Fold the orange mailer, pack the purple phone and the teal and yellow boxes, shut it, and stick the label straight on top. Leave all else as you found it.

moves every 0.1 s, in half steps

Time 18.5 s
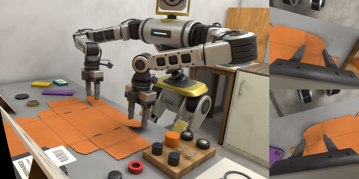C518 R453592495504600496566494425060e426534565 L504592438496600504566506425060e572518413

R513470487e499488487 L489472514
R501486498 L499486502
R490506512 L512506489
R485536519 L515536484
R489556514 L511556486
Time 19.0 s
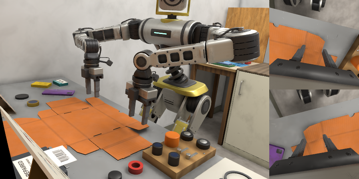C518 R453591496504600495566493425059e426534567 L504591437495600505566507425059e573518413

R497540501 L502540497
R509508489 L492508509
R511482486 L489482514
R511468486499500502500 L487468516499500502500
R516462482495500504500 L483462520497500505500
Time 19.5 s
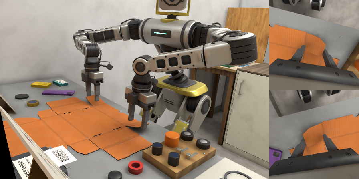C518 R454592495503600495566494425060e426535565 L503593438496600504566506425060e572519413

R521464478491500506500 L480464523496500509500
R525470473486500510500 L476470530492500516500
R528476471482500517500 L472478532486500522500
R526486471479500522500 L474488529480500523500
R523496475478500524491 L479496525479500525492
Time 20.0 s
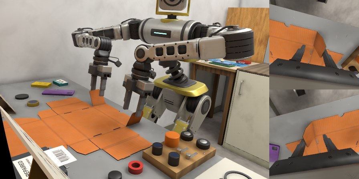C518 R460585488489598482566494425059e426533559 L498585445481598492565506425059e569516414

R520504487477502521500 L489504521481498526500e493502500
R516510498475504520488 L499508516483496527481
R513510506475504520500 L506510513483496527500
R512512508476504518488 L511514509487496525488
R505520508483502508500 L509520501494498517500
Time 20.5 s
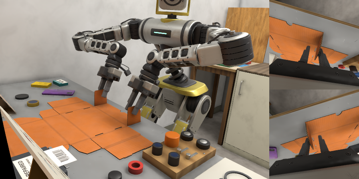C518 R464587487470587462565490425028e428538558 L497588449458588475566510425028e570520414

R496530509491500499489 L508528495501500510489
R492524509495500497500 L507524493
R493512507498500499483 L506514490502500501483
R492506509 L508506488
R499504502 L501508498
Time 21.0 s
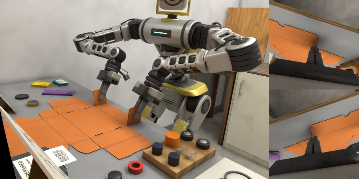C518 R462592491469586459565488425002e428539564 L500592447455586475566513426002e576523414

L501508498
hold
hold
R496500500504500486500 L499504497513500494500
R492496497508500472500 L497500493526500488500
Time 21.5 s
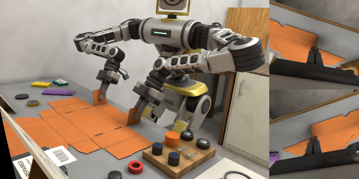C518 R461592491473587459564484425002e427538567 L500591446455587479565516426002e578522414

R488494497514502457500 L496498488542496479500
R486492496519506445500 L495496485552494474500
R483494496517510440500 L494496484558490476500
R483494496514514438500 L493496486559484479500
R482496498510520440500 L493498488560480481500
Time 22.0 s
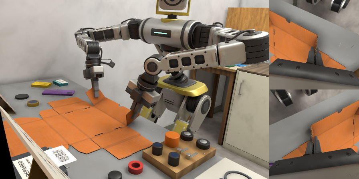C518 R457589490518594470546465419002e426533575 L499589443472594522575535444002e581518414

R482498498509524442500 L491498487559476483500
R482498498511528443500 L490498489556472484500
R484498499512530444500 L492498490554470482500
R487500499513534447500 L493500493552466481500
R488502500515536450500 L493502493551464480500
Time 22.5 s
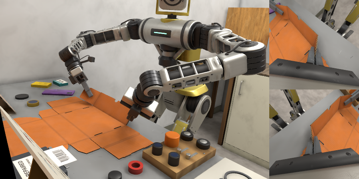C518 R453589489555577467505458409002e428538579 L497589439475578558589542483002e580526414

R490502501517540451500 L492502495547460478500
R490502501518542454500 L493502496544458476500
R493502500521544456500 L494502498541456474500e506512502
R494504501524544459500e504502519 L494502498537454472500
R496504500528544461500 L491502499535454468500
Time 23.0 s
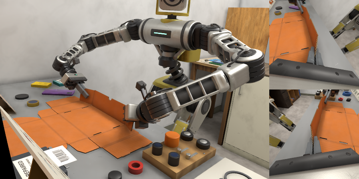C518 R449589490569553451451485414002e430542584 L496589437461554575592514537002e581531415

R497502498533544464500 L491502499533454467500
R499504497536544466500 L493502500529456462500
R501504498538542467500 L492500502527458458500
R500502496541540469500 L492500502524458456500
R502502494543538473500 L492500502522460455500
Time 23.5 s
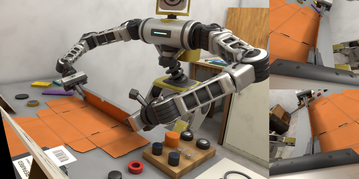C518 R447590490563549440423530444002e431540589 L494590436449550570565470569002e585530415

R502502494547536475500 L492500502520462451500
R503502492551536476500 L490500501517464447500e483464494
R501502491555532478500 L488502500516468446500e465456492
R502502489556528479500 L488502500514472445500e457458493
R502504489556524479500 L487502499512474441500
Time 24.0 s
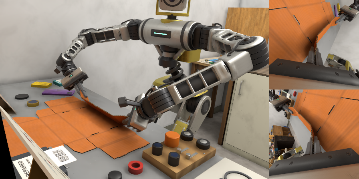C518 R446590488556564446423563495002e428534585 L492590436455563563517437576002e580521414

R502504489552520481500 L487502499510478444500
R502504494534510488500 L492502502506488466500
R504502498509500497500 L496500502503498492500
R508500503481488507500 L502500504496510521500
R510498506457480515500 L508498505491518544500
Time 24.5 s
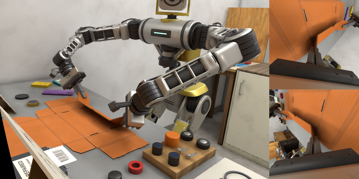C518 R445590487556570456428568516002e427532580 L491591435465570562494432573002e574518413

R511496509449474520500 L510496506489524555500
R511496509448470521500 L507496507486528555500
R510498506453466522500 L506498506485532552500
R510500506454464523500 L505498508483534549500
R511500505457464527500e506514506 L505500508479536548500
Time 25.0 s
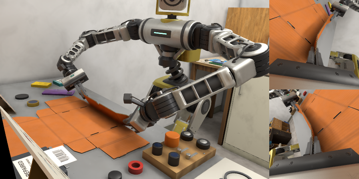C518 R447590489559554440419546463002e430538589 L494590436448555566547454575002e585527415

R511500505459466531500e504508505 L506500509474534548500
R513500506460468536500 L507498512471530545500
R515500507460472541500 L509498513465526544500
R516500508462476544500 L507498514462524544500e527500506
R517500506466480542500 L509500513462522540500
